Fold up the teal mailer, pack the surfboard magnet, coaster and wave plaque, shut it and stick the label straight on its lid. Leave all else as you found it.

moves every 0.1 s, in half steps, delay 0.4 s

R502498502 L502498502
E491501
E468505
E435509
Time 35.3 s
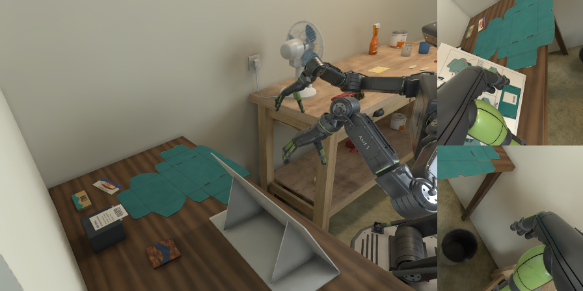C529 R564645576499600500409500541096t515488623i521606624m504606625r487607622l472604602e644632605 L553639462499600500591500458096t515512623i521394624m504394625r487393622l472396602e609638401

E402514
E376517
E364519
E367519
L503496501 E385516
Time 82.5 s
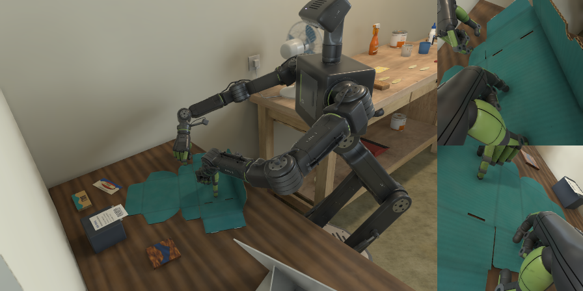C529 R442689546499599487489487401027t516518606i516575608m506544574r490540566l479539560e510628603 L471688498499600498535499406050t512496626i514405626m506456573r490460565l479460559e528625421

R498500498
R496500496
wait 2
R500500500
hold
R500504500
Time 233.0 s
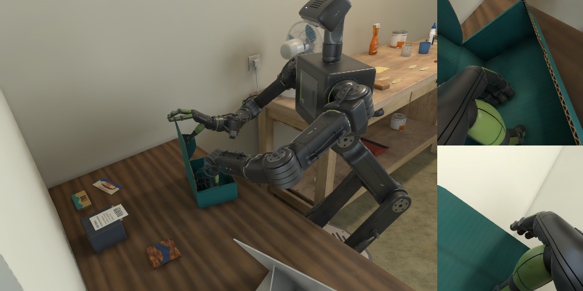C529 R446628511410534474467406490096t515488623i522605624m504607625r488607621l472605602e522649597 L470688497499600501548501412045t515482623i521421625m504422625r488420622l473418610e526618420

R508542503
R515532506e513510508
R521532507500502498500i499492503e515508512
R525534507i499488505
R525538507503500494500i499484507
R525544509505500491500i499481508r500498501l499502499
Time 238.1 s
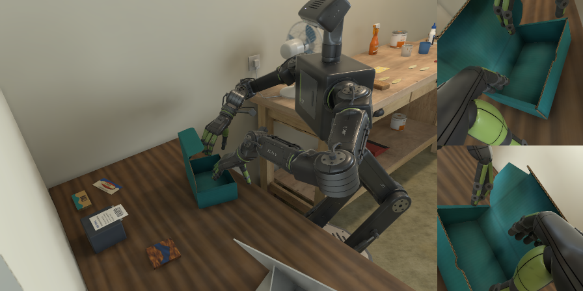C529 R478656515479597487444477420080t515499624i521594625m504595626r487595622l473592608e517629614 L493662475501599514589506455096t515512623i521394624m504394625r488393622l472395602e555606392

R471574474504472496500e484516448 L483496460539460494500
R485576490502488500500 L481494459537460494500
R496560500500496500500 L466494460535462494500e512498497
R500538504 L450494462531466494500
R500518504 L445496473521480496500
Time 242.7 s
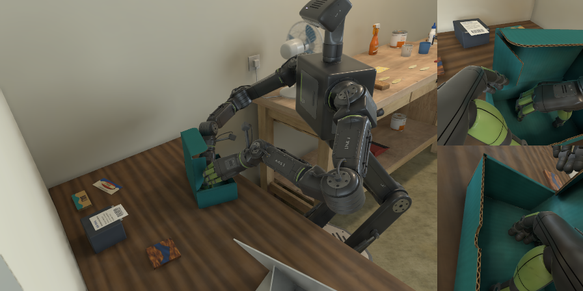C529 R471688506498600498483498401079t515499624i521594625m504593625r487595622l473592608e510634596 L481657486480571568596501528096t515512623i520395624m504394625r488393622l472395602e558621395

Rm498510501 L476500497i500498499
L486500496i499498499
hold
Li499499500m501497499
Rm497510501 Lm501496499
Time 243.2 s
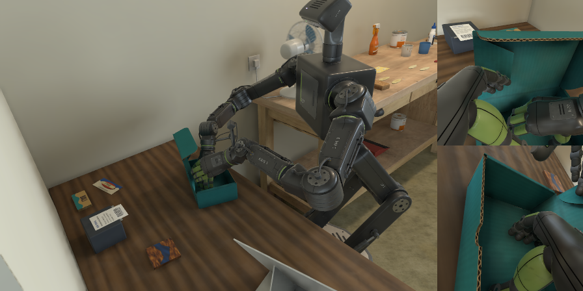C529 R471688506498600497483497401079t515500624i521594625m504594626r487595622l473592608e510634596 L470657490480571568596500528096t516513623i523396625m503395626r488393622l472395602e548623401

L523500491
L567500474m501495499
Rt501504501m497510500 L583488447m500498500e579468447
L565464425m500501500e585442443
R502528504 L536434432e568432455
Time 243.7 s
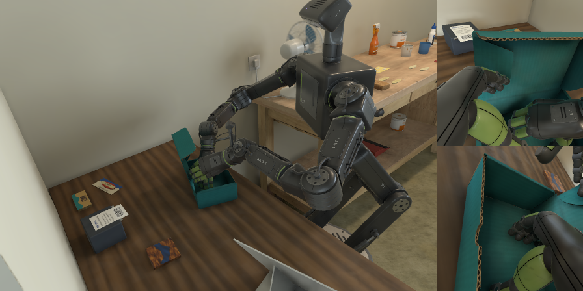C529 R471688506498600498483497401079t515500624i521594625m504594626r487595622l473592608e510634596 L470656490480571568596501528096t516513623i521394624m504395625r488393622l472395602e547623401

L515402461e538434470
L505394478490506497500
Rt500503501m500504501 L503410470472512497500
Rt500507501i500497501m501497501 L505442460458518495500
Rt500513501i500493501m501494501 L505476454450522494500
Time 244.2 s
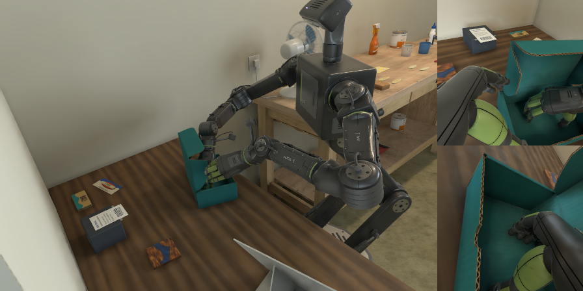C529 R471689506499600498483498401081t515499625i521594625m503597625r487595622l473592608e510634596 L486646475480571568596501528096t516513623i521394624m504393625r488393622l472395602e565613390

Rt500522500i500489501m501491501 L506496452448524494500
Rt501531498i500485500m501489500 L506504450446524494500
R505528509 L507504455448522494500
Rt500520499i500492500 L507504460454520495500
Rt500508500i500497500m500499500 L503504470464516496500
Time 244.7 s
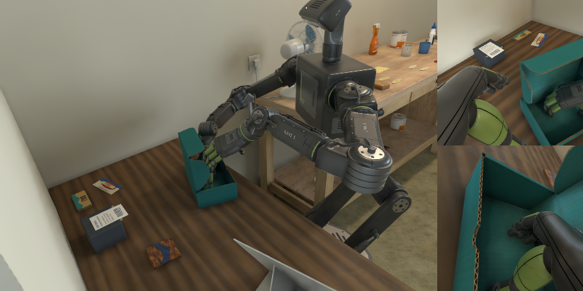C529 R470688505499600499483499401080t516501625i521592626m503599625r487595622l473593608e510634595 L488631462492592539599504511096t516513623i521394624m504393625r488393622l472395602e565600388

Rt500498500i500501500m500502500 L501504478474510497500
Rt500493500i500503500 L499502488484506498500
Rt500491500i500504500m500503500 L500500496
Rt500490500i500505500
Rt500490500i500507500m500502500
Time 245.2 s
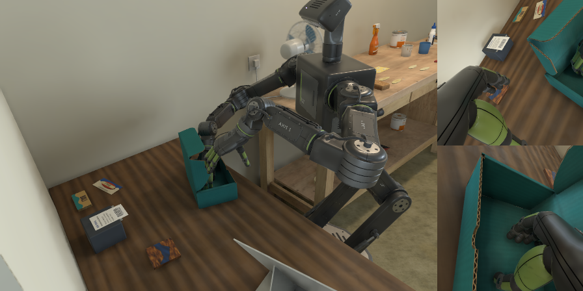C529 R470688506499600499483499401057t515516625i521586626m504589625r487595622l473593608e510633595 L490632451499600504600501495096t516513623i521394624m504393625r488393622l472395602e563597388

Rt500489500
Rt500488500
Ri500508500m500501501
L496500504
hold
Rt500490500m500501500
hold
Ri500501500
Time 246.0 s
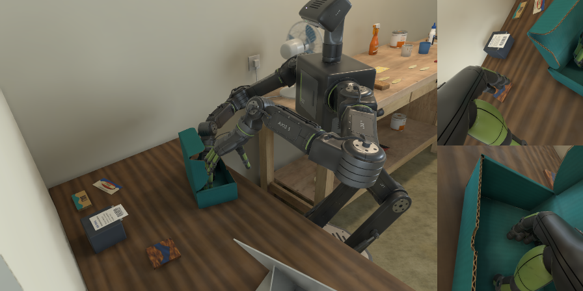C529 R470688505499600499483499401063t515512624i521587626m504593625r487595622l473593608e510634595 L490632450500600500600500493096t516513623i521394624m504393625r488393622l472395602e562597389

hold
R507524511i500501500
R507520511
R505516511
R503516512
R493514529502506498500
R480514548502512498500
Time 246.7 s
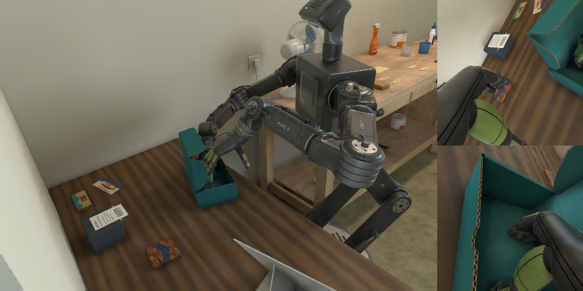C529 R470689505499600499483499401076t515503624i521593626m504594624r487595622l473593608e510634595 L490633450500600500600500493096t516513623i521394624m504393625r488393622l472395602e562597389

R471514559502516498500
R469512561502516498500
R469512561502516500500
R469514559502516500500
R471512557502516498500
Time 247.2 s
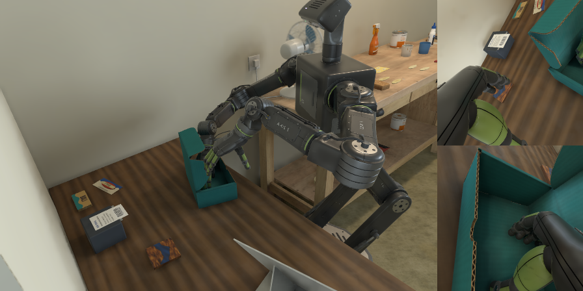C529 R468689509500600499479499402077t517503624i521594626m505596625r487595622l473594608e510633598 L490633450500600500600500493096t516513623i521394624m504393625r488393622l472395602e562597389

R471512559502516498500
R469512559502516500500
R469512559502516500500
R469512557502516498500
R471512557502516498500
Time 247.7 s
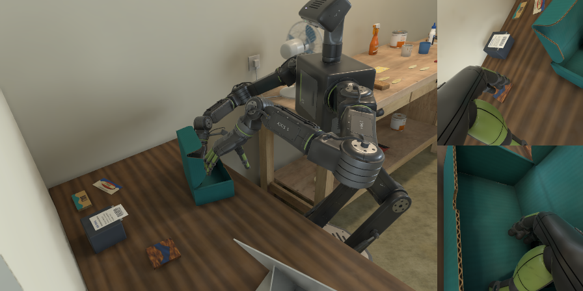C529 R459689523500600499464499407078t517502624i521594626m505597624r487595622l473593608e513632606 L490633450500600500600500493096t516513623i521394624m504393625r488393622l472395602e562597389

R471512559502516498500
R471512559502516498500
R471512557502516498500
R471512559502516498500
R471512559502516498500
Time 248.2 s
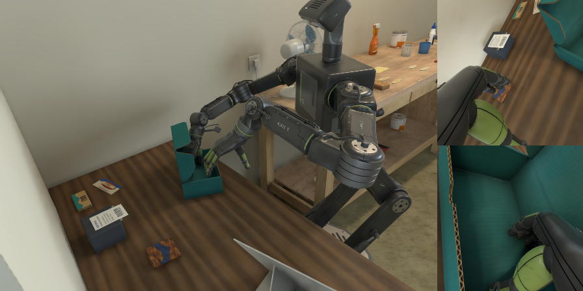C529 R451689535499600499453499412078t516502624i521594626m505596624r487595622l474593608e515631609 L490633450500600500600500493096t516513623i521394624m504393625r488393622l472395602e562597389

R471512559502518498500
R469512559502518498500
R471512555502516498500
R479512546502512498500
R486512537502510498500
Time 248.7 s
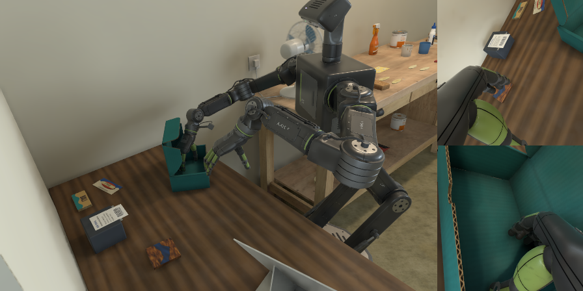C529 R442689549500600499441499420078t516502624i521594626m505596624r487595622l474593608e516630612 L490633450500600500600500493096t516513623i521394624m504393625r488393622l472395602e562597389

hold
R500512514
hold
hold
R519468478t499518500i500483500m499486501r500483500l498487502
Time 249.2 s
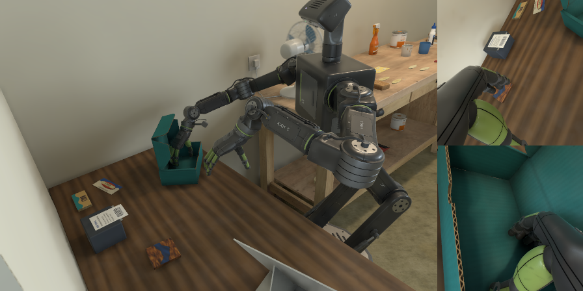C529 R435689558499600499432499427078t516502624i521594626m505596624r487595622l474593608e516629613 L490633450500600500600500493096t516513623i521394624m504393625r488393622l472395602e562597389

R535434456502504498500t500533497i500475499m499482500
R540408454500516500500t503544490i500471496m500482498
R541410473500530500500t503538488i500477495m500486498r500493499l500495499
R531436490500534500500t499490503i500502501m500496501r500494500
R514476498500520500500m500498502r500495500l500496500
Rt498476507m500499501r500497500l500496500
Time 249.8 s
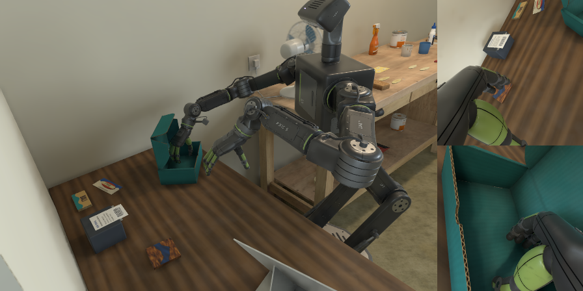C529 R439682554500600500431500427049t515517624i521579626m504585625r487582622l473583610e516627615 L489633450500600500600500493096t516513623i521394624m504393625r488393622l472395602e562597389

Rl500497500
hold
Rm500499500
R504496500500502500500
R510492501500510500500
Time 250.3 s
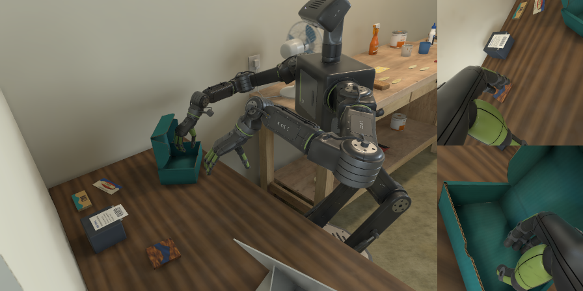C529 R445670550500600500419500442032t515525624i521571625m504573625r487573622l473576609e518623619 L490633450500600500600500493096t516513623i521394624m504393625r488393622l472395602e562597389

R514488502500518500500
R514488502500520500500
R518490502500526500500
R526492503500540500500
R532494506500552500500
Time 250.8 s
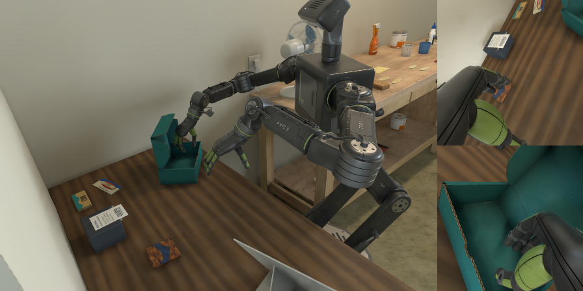C529 R446669550500600500416500446034t515522624i521571625m504572625r487573622l473574609e518623620 L490633450500600500600500493096t516513623i521394624m504393625r488393622l472395602e562597389

R534494506502556500500
R532494506500554500500
R526496503500542500500
R518498504500528500500
R510498501500514500500
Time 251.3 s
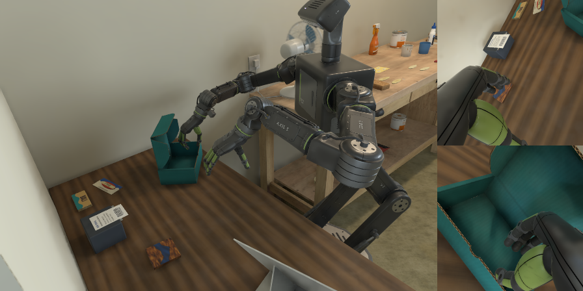C529 R451667551500600500404500474034t515522624i521571625m504572625r487573622l473574609e520624621 L489633450500600500600500493096t516513623i521394624m504393625r488393622l472395602e562597389

R504498500
hold
hold
R500514498t500505500i500495500m500496500r500495500l500495500
R500528496
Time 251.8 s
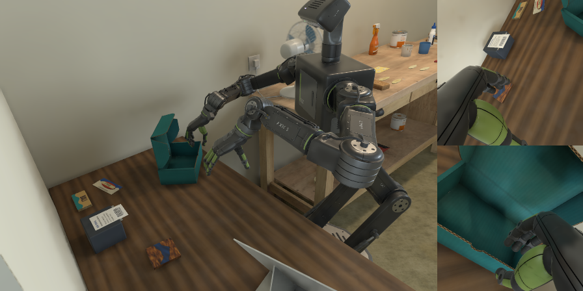C529 R456667552500600499400500507034t515522624i521571625m504572625r487573622l473574609e519627618 L489633450500600500600500493096t516513623i521394624m504393625r488393622l472395602e562597389

R500534496i500495500m500495500r500495500l500495500
R500534496t499500500i500499500m500501500r500496500l500496500
R500534496t501510498i500495499m500498500
R500532496t500503500i500498500m500497500
R500518498t501511497i500494498m500496499
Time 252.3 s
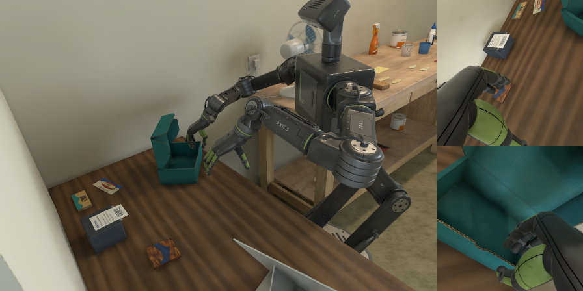C529 R456671551500600500400500507027t515526624i521567625m504568625r487568622l473570609e519629617 L489633450500600500600500493096t516513623i521394624m504393625r488393622l472395602e562597389

R502506500t499497501i500501500m500501500
Rm500500501
Rm500500501
Ri500501501
hold
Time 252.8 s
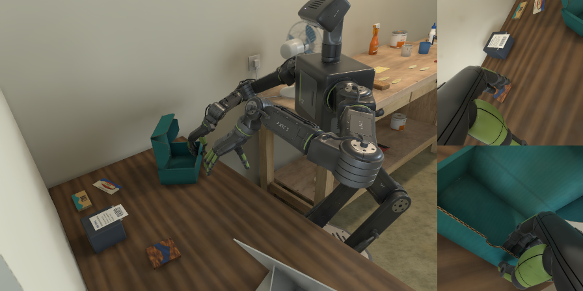C529 R456678550500600500400500507014t516534623i521562624m504565625r487565622l473567609e520632616 L489633450500600500600500493096t516513623i521394624m504393625r488393622l472395602e562597389

Rt500505500i500496500m500494500r500495500l500495500
Ri500494500
Rt500505500m500494500r500495500l500495500
Rt500505500i500495500m500494500r500495500l500495500
Rt500504500i500494500m500494500r500495500l500495500
Rt500505500i500494500m500494500r500495500l500495500
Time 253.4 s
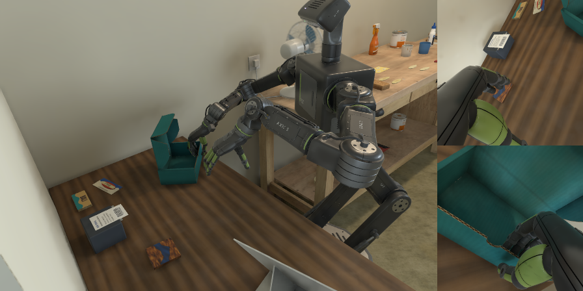C529 R456678550500600500400500507016t515531624i521563625m504562626r487563622l473564609e520632616 L489633450500600500600500493096t516513623i521394624m504393625r488393622l472395602e562597389

Rt500505500i500494500m500495500r500495500l500495500
Rt500501499i500497499m500498499r500493500l500494500
Rt501507497i500496498m500497498r500493500l500494500
R502498502t502514494i500494497m500496497r500498499
Rt502519493i499493497r501497499
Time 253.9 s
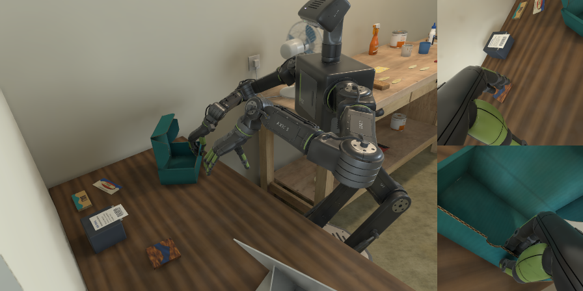C529 R456678550500600500400500507001t515538625i521554626m504554626r487555622l473557609e520632616 L489633450500600500600500493096t516513623i521394624m504393625r488393622l472395602e562597389

hold
Rm501496498l500499500
hold
Ri500492497r500497498
hold
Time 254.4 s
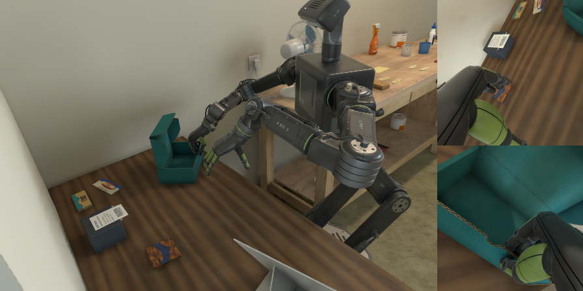C529 R456678550500600500400500507000t515539624i521552625m503552625r487551622l473550609e520632616 L489633450500600500600500493096t516513623i521394624m504393625r488393622l472395602e562597389

hold
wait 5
R501498508500502500500
R498498516500506500500e499492506
R497498526500510500500
R496498534500512500500
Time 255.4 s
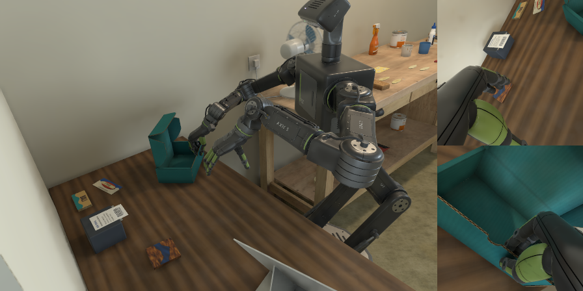C529 R456678550500600499400500507000t515539624i521553625m504552625r487550622l473549609e520632616 L489633450500600500600500493096t516513623i521394624m504393625r488393622l472395602e562597389

R496498536500512500500
R496498536502512500500
R497498530502510500500
R497498522500508500500
Rt500516494m500497499
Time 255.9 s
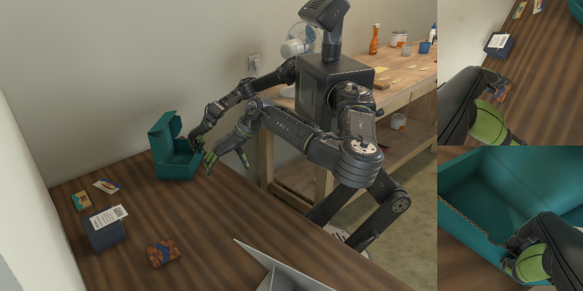C529 R455678556500600500401500514000t515539624i521553625m504552625r487550622l473549609e521631618 L489633450500600500600500493096t516513623i521394624m504393625r488393622l472395602e562597389

hold
hold
hold
hold
R502496500
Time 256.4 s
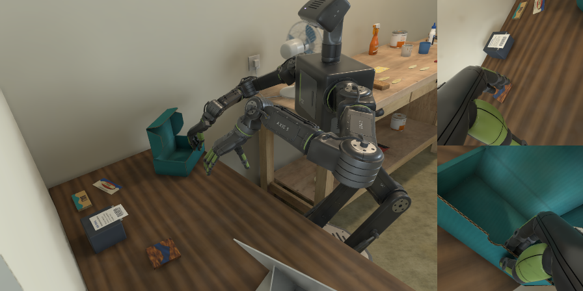C529 R454679562500600500402500521000t515539624i521553625m504552625r487550622l473549609e523630621 L489633450500600500600500493096t516513623i521394624m504393625r488393622l472395602e562597389

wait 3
Rt500508497i500496498m500498499r501498499 L463502528
Rt500499500i500499500m500499500r500499500 L423504556500502500500
Rt500498500i500502500m500502500r500502500l500502500 L408508568
Rt500496500i500504500m500505500r500505500l500505500 L408508568500502500500
Rt500491500i500512500m500513500r500512500l499514501 L410506568500504502500
R504488498500502502500t500479500i500518500m500521500r500521500l500525500 L412504566e422498569
R507448495500508502500t500484500i500518500m500516500l500521500 L412504564500502502500
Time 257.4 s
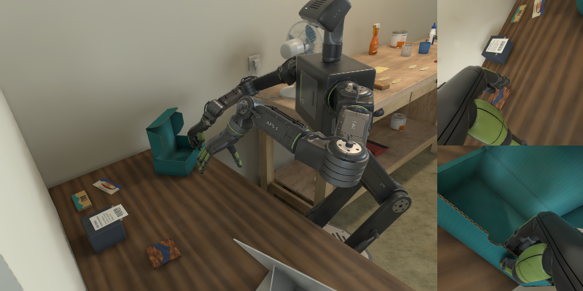C529 R454678562500600500402500521000t515538624i521553625m504552625r487550622l473549609e523630621 L481633456500600500600500492096t516513623i521394624m504393625r488393622l472395602e552598393

R507404489500510500500m500511500l501511499 L408504564500502502500
R509388477500500498500r500507500l500506499e467460488 L408508564500502502500
R510390463500484498500e467456486 L410508562
R511390453500472500500e468458482 L419504557500502502500
R512390451500468500500e468458480 L432502548
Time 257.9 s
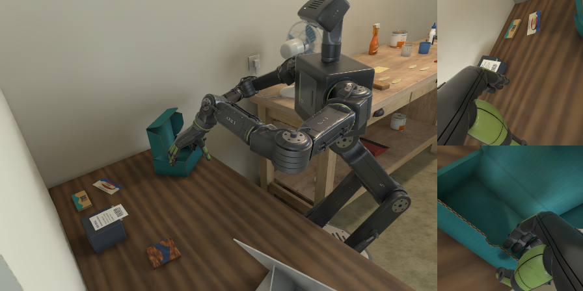C529 R454674561499600500403499523036t515520624i521570625m504571625r487570622l472572610e522629620 L456635474501600500599499490096t516513623i521394624m504393625r488393622l472395602e529599412

R514392451500468500500e467456474 L452502535
R514396451500468500500e469456472 L467498520
R511416459500474500500 L485498508502502504500
R507440471500482500500
R506470487
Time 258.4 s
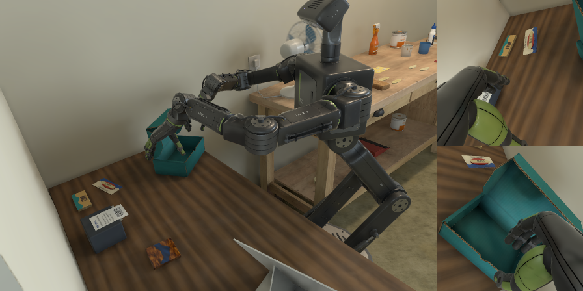C529 R456645552500600500400500508043t515518624i521575625m504575625r487576622l472578609e514618617 L433638490501600499599499488096t516513623i521394624m504393625r488393622l472395602e514599436

hold
hold
hold
R502498498
L502496496
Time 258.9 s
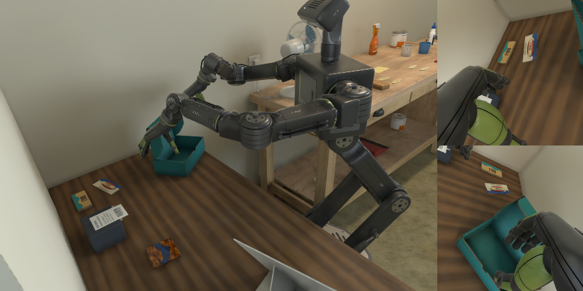C529 R458626543500600500401500488043t515518624i521576625m504575625r487576622l472578609e508610611 L428638493500600500599500487096t516513623i521394624m504393625r488393622l472395602e513599441

R502498496 L505496494
hold
L504496496
hold
hold
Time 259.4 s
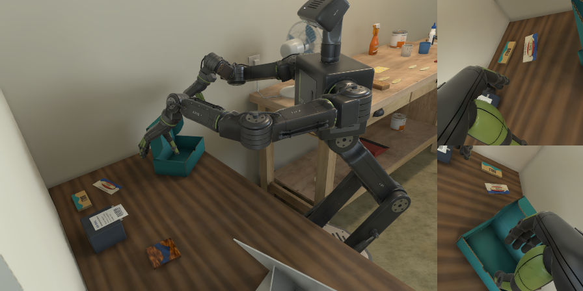C529 R458626543500600500401500489043t515518624i521576625m504575625r487576622l472578609e508610611 L428638493500600500599500487096t516513623i521394624m504393625r488393622l472395602e513599441

L502498500
R502508498e500510500 L502508500e497508506
R502524498e500526500 L504524498e499524506
R502540498e502538500 L504540498e498540502
R502540498e500538500 L502540498e500540504
R504538500e500538500 L502538498e499538506
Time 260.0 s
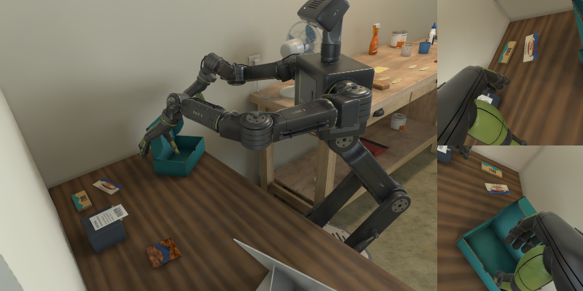C529 R458626543500600500401500489043t515518624i521575625m504575625r487576622l472578609e508611611 L429638493500600500599500487096t516513623i521394624m504393625r488393622l472395602e513599441

R504532500e500536500 L502532498e499534506
R502528498500498500500e498532498 L504528500e500532504
R502520498e496528496 L504518498e498530504
Re496516496 Le498518504
R502496498 L502498498
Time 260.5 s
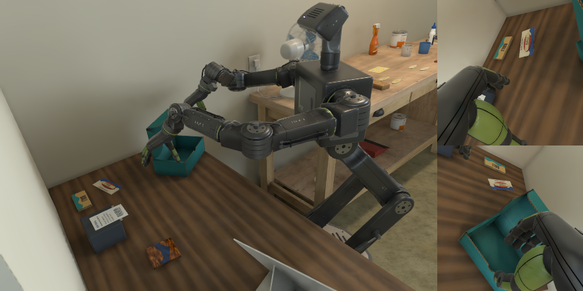C529 R458637543500600500401500489043t515518624i521575625m504575625r487576622l472578609e509621612 L429648493500600500599500487096t516513623i521394624m504393625r488393622l472395602e513609440

hold
hold
hold
L502498498
L502498496
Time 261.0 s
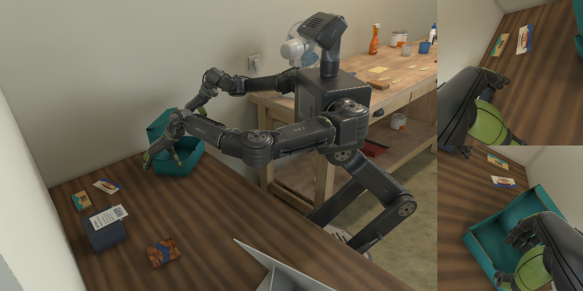C529 R458640543500600500401500488043t515518624i521576625m504575625r487576622l472578609e508624611 L429652493500600500599500487096t516513623i521394624m504393625r488393622l472395602e513613440

L503498494500498500500 B500500498
L505498493 B500500497
L505498493 B500501496
L505498491500498500500 B501501496
L505498489 B501501495
L505498486500498500500 B501500494
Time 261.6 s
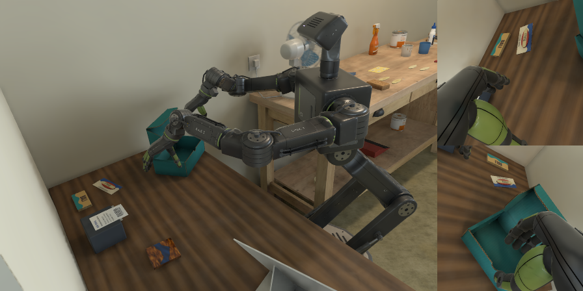C529 R458640544500600500401500488043t515518624i521576625m504575625r487576622l472578609e508624612 L429652493500600500599500487096t516513623i521394624m504393625r488393622l472395602e513613440

L508498485500496500500 B501500493
L508496483 B501501492
L508498483500496500500 B501501491
L508498479500496500500 B501501490
L508498477500496500500 B501501490
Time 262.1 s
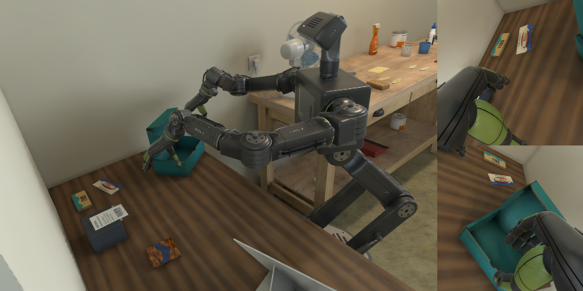C529 R458640546500600500400500490043t515518624i521576625m504575625r487576622l472578609e510624613 L429652492500600500599500488096t516513623i521394624m504393625r488393622l472395602e511613439

L510498477500496500500 B501502489
L510498475500496500500 B501502488
L509498472500494500500 B501501487
L511498470500494500500 B502501486
L511498470500494500500 B502502485
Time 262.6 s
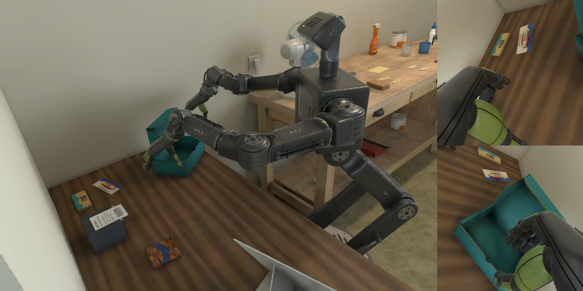C529 R459640550500600500400500494043t515518624i521576625m504575625r487576622l472578609e512624615 L429652492500600500599500487096t516513623i521394624m504393625r488393622l472395602e510613437

L511498470500494500500e509492476 B502502485
L510498466500494500500e510494474 B501502485
L512496464500494500500 B502502484
L514496464500494500500 B502502482
L513496464500492500500 B502502481
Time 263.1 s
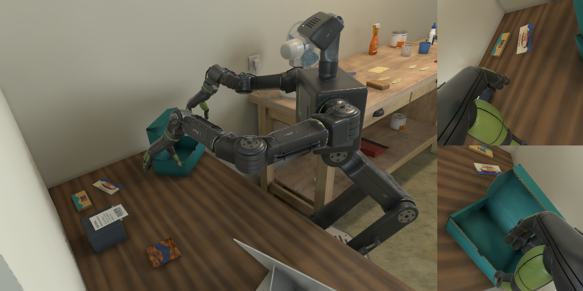C529 R460640556500600500400500499043t515518624i521575625m504575625r487576622l472578609e517624618 L429652492500600500599500488096t516513623i521394624m504393625r488393622l472395602e507614434

L513500463500492498500 B502502482
L514496461500492500500 B502502481
L513498459500492500500 B502502480
L515498459500492500500 B502502480
L514498456500492500500 B503502479
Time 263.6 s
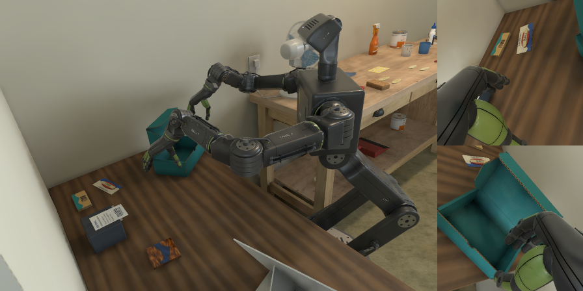C529 R462640563500600500400500505043t515518624i521575625m504575625r487576622l472578609e522625621 L429652492500600500599500488096t516513623i521394624m504393625r488393622l472395602e504614431

L515498456500492500500 B503503479
L514498456500492498500 B502503478
L516498455500490498500 B502502478
L517498455500490500500e517496469 B503502477
L516498454498492500500e518490466 B503503477
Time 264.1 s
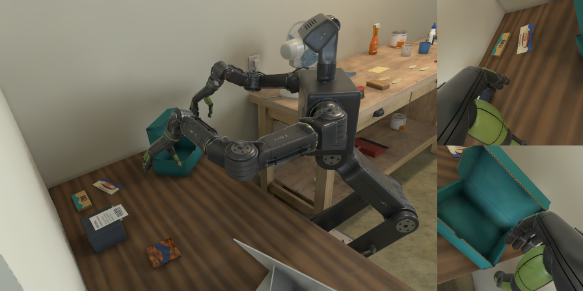C529 R465640573500600500401500514043t515518624i521575625m504575625r487576622l472578609e530625626 L429652492499600500599501488096t516513623i521394624m504393625r488393622l472395602e499614427

L515498454500492500500e520496466 B502503476
L518500451500490500500e521506465 B502503476
L517494451500490500500e519498467 B503503476
L516498450500490500500 B503503476
L515498450500490500500 B503502475
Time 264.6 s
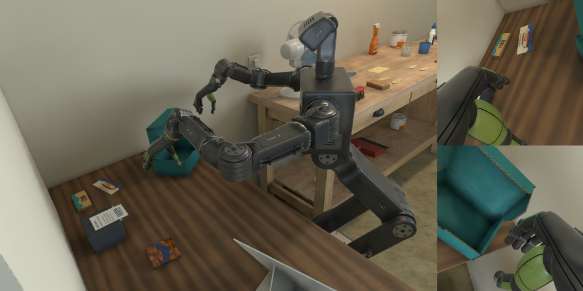C529 R469641582500600500403500522043t515518624i521575625m504575625r487576622l472578609e539624629 L429653492500600500599500487096t516513623i521394624m504393625r488393622l472395602e495614424

L517494451500490500500 B503502475
L518498450497490499500 B503503475
L517498450500490500500 B503503475
L518498449500490500500 B503503475
L517498449500490500500 B503503475
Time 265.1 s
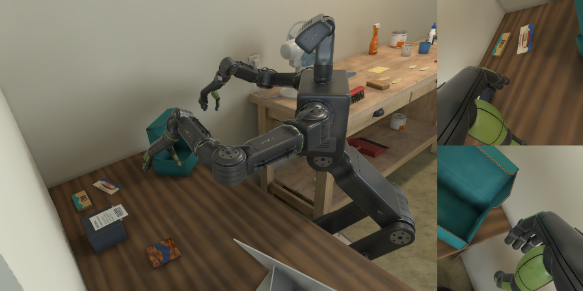C529 R473640590500600500405500530043t515518624i521575625m504575625r487576622l472578609e546625631 L429652492500600500599501488096t516513623i521394624m504393625r488393622l472395602e492613422

L517496450500490500500 B502503475
L517496449500490500500 B502503475
L519498450499490498500 B503503474
L518498449499490498500 B503503474
L516498452498490501500 B503502475
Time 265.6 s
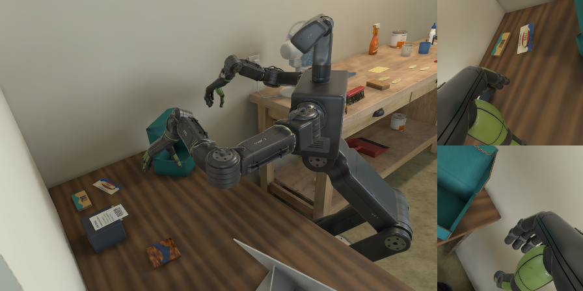C529 R480640601500600500408500540043t515518624i521576625m504575625r487576622l472578609e557625634 L429652492500600500599500488096t516513623i521394624m504393625r488393622l472395602e487614419

L517498451498490501500 B503502475
L519496451500490500500e529490466 B503503475
L518496451500490500500 B503503475
L517498450500490500500 B503503476
L517500452499490498500 B502503476
